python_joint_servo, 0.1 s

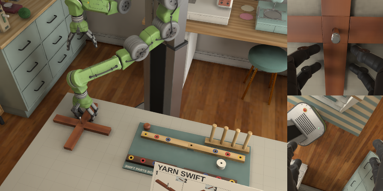R joints -2 -62 92 90 112 159 146, 336 -188 1065, 4 4 -100, 84 -54 2, 126, tips 18 -74 147, 18 74 147, -18 74 147, -18 -74 147. L joints -13 3 54 30 147 104 -81, 537 91 872, 1 1 -100, 49 -87 -1, 52, tips 19 34 147, 18 -34 147, -18 -34 146, -18 34 146. Torso joints 819. Base. Camera 968 1012 1991, -47 -52 -71, -74 68 -1
right.servo_j([-0.033, -1.084, 1.601, 1.564, 1.954, 2.780, 2.540])
right.gripper.move(0.126)
right.move_thumb(0.018, -0.074, 0.147)
right.move_index(0.018, 0.074, 0.147)
right.move_middle(-0.018, 0.074, 0.147)
right.move_ring(-0.018, -0.074, 0.147)
left.servo_j([-0.220, 0.050, 0.942, 0.517, 2.563, 1.820, -1.410])
left.gripper.move(0.052)
left.move_thumb(0.019, 0.034, 0.147)
left.move_index(0.018, -0.034, 0.147)
left.move_middle(-0.018, -0.034, 0.146)
left.move_ring(-0.018, 0.034, 0.146)
torso.move(0.819)
base.move(0.000, 0.000, 0.000)

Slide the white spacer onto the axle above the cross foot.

right.servo_j([-0.034, -1.086, 1.601, 1.567, 1.953, 2.781, 2.540])
left.servo_j([-0.205, -0.040, 1.059, 0.590, 2.535, 1.872, -1.440])
left.gripper.move(0.053)
left.move_index(0.018, -0.035, 0.147)
left.move_ring(-0.018, 0.035, 0.146)
